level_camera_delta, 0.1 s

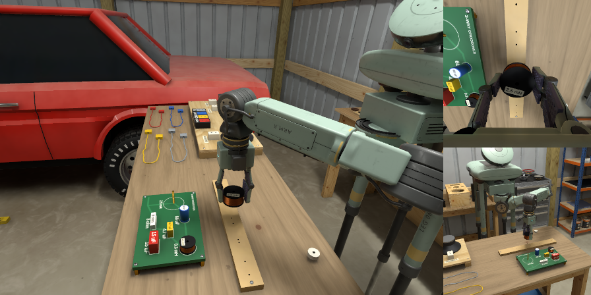R 43 412 564, 1 100 0, 98 -1 18, 56. Base. Camera 512, 1 44 90, 100 -3 0

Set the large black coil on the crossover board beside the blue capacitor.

R449492514500500501495 B500500500
